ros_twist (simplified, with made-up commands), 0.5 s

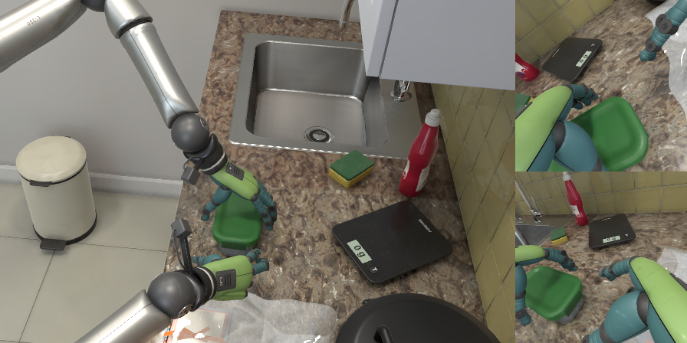R 623 131 101, -22 73 -65, 96 29 0, 96, tips 15 -12 123, 24 102 126, 6 106 125, -10 40 66, -22 39 59. L 615 257 68, 0 -12 -99, -100 -8 1, 96, tips 15 20 119, 21 -114 120, 4 -114 121, -13 -114 117, -28 -112 97. Camera 754 -594 1024, -9 72 -69, 98 18 6

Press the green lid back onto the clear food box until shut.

right_twist: {linear: {x: -0.046, y: -0.028, z: 0.039}, angular: {x: 0.00, y: 0.00, z: 0.00}}
right_gripper: {position: 0.096}
right_thumb: {thumb_x: 0.000, thumb_y: 0.000, thumb_z: 0.000}
right_index: {index_x: 0.000, index_y: 0.000, index_z: 0.000}
right_middle: {middle_x: 0.000, middle_y: 0.000, middle_z: 0.000}
right_ring: {ring_x: 0.000, ring_y: 0.000, ring_z: 0.000}
right_little: {little_x: 0.000, little_y: 0.000, little_z: 0.000}
left_twist: {linear: {x: -0.043, y: 0.042, z: 0.087}, angular: {x: 0.00, y: 0.00, z: 0.00}}
left_gripper: {position: 0.096}
left_thumb: {thumb_x: 0.000, thumb_y: 0.000, thumb_z: 0.000}
left_index: {index_x: 0.000, index_y: 0.000, index_z: 0.000}
left_middle: {middle_x: 0.000, middle_y: 0.000, middle_z: 0.000}
left_ring: {ring_x: 0.000, ring_y: 0.000, ring_z: 0.000}
left_little: {little_x: 0.000, little_y: 0.000, little_z: 0.000}
